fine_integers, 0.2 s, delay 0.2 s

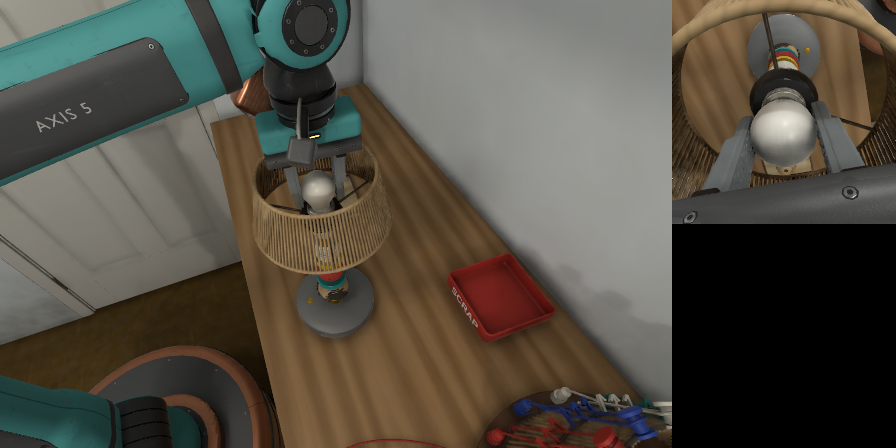R 510 161 1108, 0 0 -100, -99 -14 0, 45. Camera 518 -183 1441, 2 65 -76, 99 -12 -7
50962,16119,110829,23678,-20647,-47,4530

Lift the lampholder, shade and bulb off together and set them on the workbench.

50951,16090,111670,23686,-20627,-41,4050
